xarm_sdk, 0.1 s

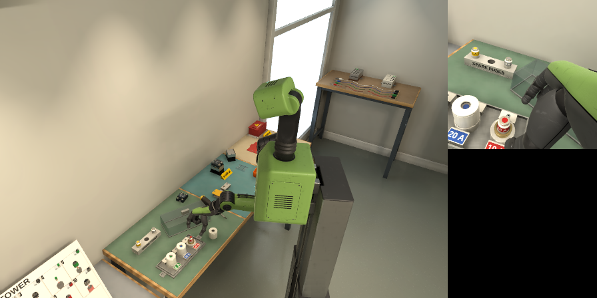R 380 -189 92, 22 29 -93, 87 -50 5, 37, tips 15 11 124, 15 83 125, 6 44 74, -10 40 66. Base. Camera 159 895 1219, 8 -84 -53, -99 -10 2
arm.set_servo_cartesian([379.6, -189.2, 92.2, 176.8, -21.5, 61.4])
arm.set_gripper_position(327)
arm.move_thumb(14.8, 11.3, 124.1)
arm.move_index(15.2, 82.8, 125.4)
arm.move_middle(6.5, 43.6, 73.8)
arm.move_ring(-9.9, 40.5, 65.9)
base.move(0.0, 0.0, 0.0)

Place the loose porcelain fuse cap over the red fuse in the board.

arm.set_servo_cartesian([360.7, -204.7, 91.5, 177.2, -15.0, 65.8])
arm.set_gripper_position(335)
arm.move_thumb(14.9, 10.5, 124.0)
arm.move_index(15.2, 83.4, 125.4)
arm.move_middle(6.5, 43.9, 73.1)
arm.move_ring(-9.9, 40.5, 66.0)
base.move(-0.1, 0.0, 0.0)
